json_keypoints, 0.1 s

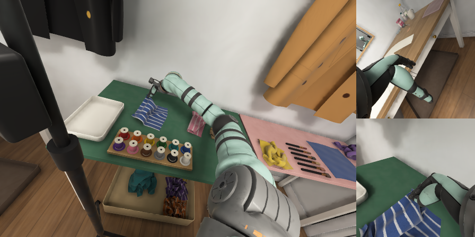R 632 -564 77, 32 31 -90, 67 -74 -2, 0, tips 9 39 101, 17 33 102, 3 51 103. L 666 220 168, 0 0 -100, -99 -16 0, 81, tips 13 10 103, 18 -89 104, 3 -89 105. Base. Head -55 30. Camera 211 -75 501, 31 -71 -63, -78 -57 26
{"right": {"points": [594.2, -601.4, 184.2, 625.4, -556.7, 76.8, 638.8, -571.6, 76.4], "thumb": [8.6, 38.9, 100.7], "index": [16.6, 32.7, 101.8], "middle": [3.2, 51.2, 102.9]}, "left": {"points": [666.5, 220.2, 288.1, 616.7, 211.8, 168.2, 716.0, 228.1, 168.0], "thumb": [12.7, 10.3, 103.3], "index": [17.8, -89.0, 104.3], "middle": [3.4, -89.5, 105.3]}, "base": [0.0, 0.0, 0.000], "head": [-0.961, 0.522]}

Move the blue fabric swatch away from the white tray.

{"right": {"points": [588.3, -613.3, 186.5, 624.8, -565.7, 82.1, 637.4, -581.3, 81.3], "thumb": [14.5, 46.8, 97.6], "index": [16.0, 26.0, 98.2], "middle": [3.2, 51.5, 102.7]}, "left": {"points": [666.5, 220.2, 288.0, 616.7, 211.7, 168.1, 716.0, 228.1, 167.9]}, "base": [0.0, -0.1, 0.000]}
